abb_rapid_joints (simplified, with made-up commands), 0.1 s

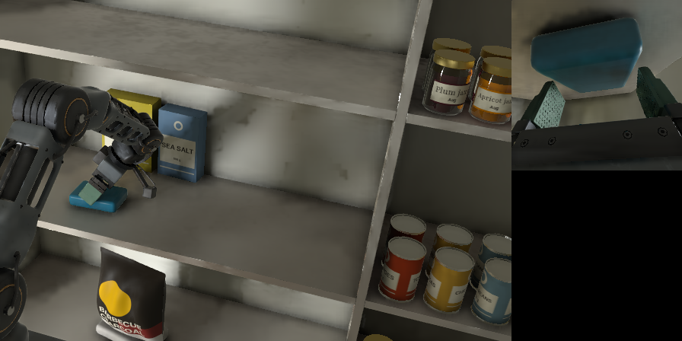R joints 4 36 88 38 68 -118, 564 69 42, -4 58 -81, -100 -8 0, 94. Torso joints 464. Camera -536 -550 760, 86 19 -46, 27 -96 9
MoveAbsJ [4.4,36.3,87.7,38.4,67.5,-117.6], v10, fine, tool0;
g_MoveTo 93.5;
Set_torso [463.7];

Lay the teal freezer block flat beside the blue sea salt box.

MoveAbsJ [4.0,37.3,88.5,39.1,65.7,-118.2], v100, fine, tool0;
g_MoveTo 76.5;
